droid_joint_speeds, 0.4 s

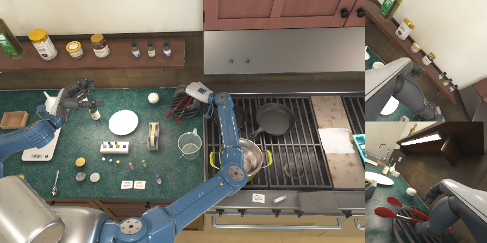R joints 56 50 -55 60 -42 53 107, 894 -378 66, 24 53 -82, 54 62 56, 76, tips 21 17 177, 33 114 178, 9 114 178, -14 57 93, -30 55 84. L joints 65 32 -49 139 24 -86 145, 653 -32 457, 47 -87 -17, -86 -49 13, 136, tips 21 15 175, 30 -148 177, 6 -149 178, -18 -150 173, -40 -147 146. Torso joints 424. Camera -91 -479 1393, 53 6 -84, 3 -100 -6

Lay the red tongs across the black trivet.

[0.01, 0.02, 0.00, 0.01, 0.00, 0.01, 0.01, 0.43, 0.000, 0.003, 0.000, 0.000, 0.000, 0.000, 0.000, 0.000, 0.000, 0.000, 0.000, 0.000, 0.000, 0.000, 0.000, 0.00, 0.00, 0.00, 0.00, 0.00, 0.00, 0.00, 0.00, 0.000, 0.000, 0.000, 0.000, 0.000, 0.000, 0.000, 0.000, 0.000, 0.000, 0.000, 0.000, 0.000, 0.000, 0.000, 0.000]
